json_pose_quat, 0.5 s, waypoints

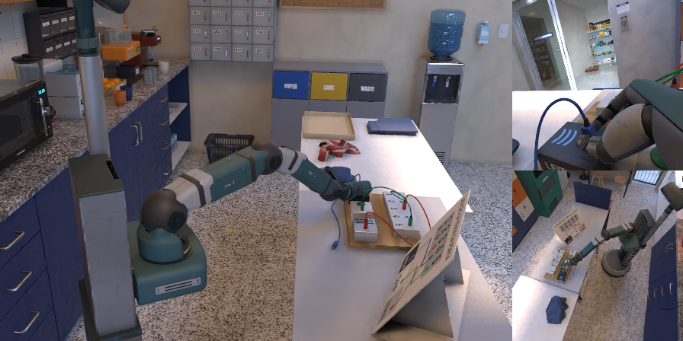R 863 299 71, 46 69 -55, 88 -44 19, 6, tips 22 33 124, 15 62 125, 6 46 62. Base. Camera -195 -1120 855, 38 84 -38, 91 -40 1
{"arm": {"position": [0.863, 0.299, 0.071], "rotation": [0.175, -0.725, -0.500, -0.439], "gripper": 0.006, "thumb": [0.022, 0.033, 0.124], "index": [0.015, 0.062, 0.125], "middle": [0.006, 0.046, 0.062]}, "base": [0.000, 0.000, 0.000]}

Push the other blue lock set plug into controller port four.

{"arm": {"rotation": [0.175, -0.725, -0.501, -0.439], "gripper": 0.018, "thumb": [0.016, 0.024, 0.124], "index": [0.015, 0.070, 0.125], "middle": [0.007, 0.044, 0.073]}}
